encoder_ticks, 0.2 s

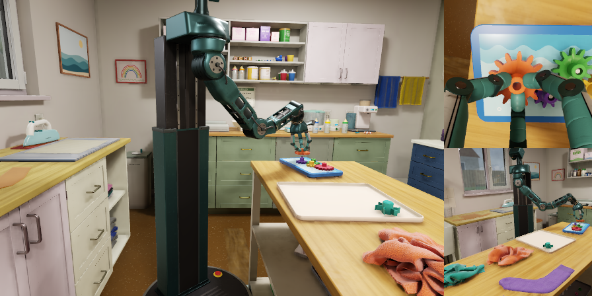R joints -84 39 77 22 -72 136, 118 597 90, 11 24 -97, 58 -80 -13, 14, tips 0 -17 151, 13 8 151, -12 7 150. Torso joints 665. Base. Camera 900 -632 351, -75 64 -19, 65 76 2
1096,2486,2928,2302,1229,3591,14,0,-17,151,13,8,151,-12,7,150,665,0,0,2048

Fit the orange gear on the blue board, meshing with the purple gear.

1098,2491,2916,2305,1234,3587,0,0,3,140,-9,-8,135,8,-7,135,665,0,0,2048
